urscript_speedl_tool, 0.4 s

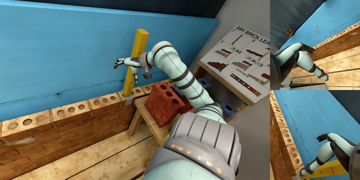R 36 358 423, -13 99 7, -83 -15 53, 81, tips 13 -20 98, 18 98 99, 3 99 100. L -422 125 -346, 0 100 0, 81 0 -59, 81, tips 13 10 103, 18 -89 104, 3 -90 105. Base. Head -55 38. Camera 1245, 16 71 68, 98 -22 0

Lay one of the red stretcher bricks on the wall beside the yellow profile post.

speedl(in_tool([-0.131, -0.193, 0.000, -0.01, -0.04, 0.29]), a=5) # right
rq_move(0) # right
set_thumb([0.000, 0.000, 0.000]) # right
set_index([0.000, 0.000, 0.000]) # right
set_middle([0.000, 0.000, 0.000]) # right
speedl(in_tool([0.000, 0.000, 0.000, 0.00, 0.00, 0.00]), a=5) # left
rq_move(0) # left
set_thumb([0.000, 0.000, 0.000]) # left
set_index([0.000, 0.000, 0.000]) # left
set_middle([0.000, 0.000, 0.000]) # left
set_base([0.000, 0.000, 0.000])
set_head([0.00, 0.00])
